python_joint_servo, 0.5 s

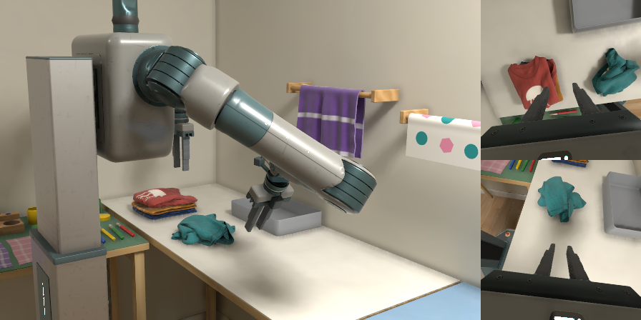R joints 50 37 -83 119 61 -57 -13, 442 -4 108, 0 55 -84, 100 0 0, 30. L joints 96 80 -115 116 82 -72 37, 451 490 202, 0 -1 -100, 0 -100 1, 60. Torso joints 817. Base. Camera -459 -1278 631, 54 82 -20, 83 -55 1
right.servo_j([0.880, 0.649, -1.440, 2.071, 1.070, -0.998, -0.221])
right.gripper.move(0.030)
left.servo_j([1.670, 1.403, -2.005, 2.032, 1.433, -1.254, 0.641])
left.gripper.move(0.060)
torso.move(0.817)
base.move(0.000, 0.000, 0.000)

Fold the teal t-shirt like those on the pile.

right.servo_j([0.780, 0.519, -1.437, 1.990, 0.960, -0.899, -0.191])
left.servo_j([1.671, 1.403, -2.004, 2.033, 1.433, -1.255, 0.643])
